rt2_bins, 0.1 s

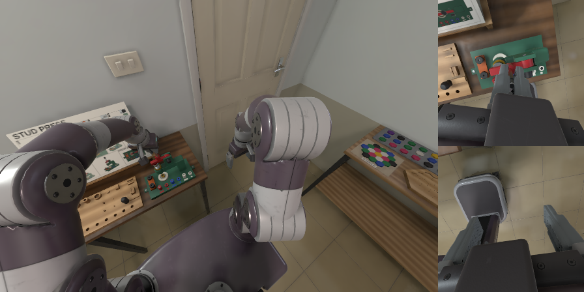R 276 -309 195, 0 0 -100, 0 -100 0, 94. L 496 2 232, 31 -13 -94, -39 -92 0, 10. Base. Camera 7 -41 742, 54 -33 -77, -52 -86 0

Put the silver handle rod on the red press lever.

0 128 128 128 128 128 128 0 128 128 126 128 128 128 255 128 128 128
